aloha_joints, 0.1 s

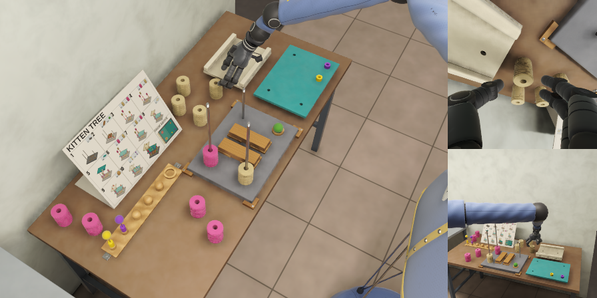R joints 81 61 -110 73 -32 7 -4, 916 -620 119, 47 19 -86, -35 94 1, 72, tips 0 -48 177, 15 46 178, -15 46 178. Torso joints 791. Base. Camera 425 588 1501, 22 -52 -83, -93 -37 -1
[1.406, 1.067, -1.916, 1.275, -0.551, 0.119, -0.071, 0.47, 0.000, -0.048, 0.177, 0.015, 0.046, 0.178, -0.015, 0.046, 0.178, 0.791, 0.000, 0.000, 0.000]

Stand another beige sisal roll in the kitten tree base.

[1.401, 1.064, -1.915, 1.272, -0.545, 0.113, -0.070, 0.47, 0.000, -0.048, 0.177, 0.015, 0.046, 0.178, -0.015, 0.047, 0.178, 0.791, 0.000, 0.000, 0.000]
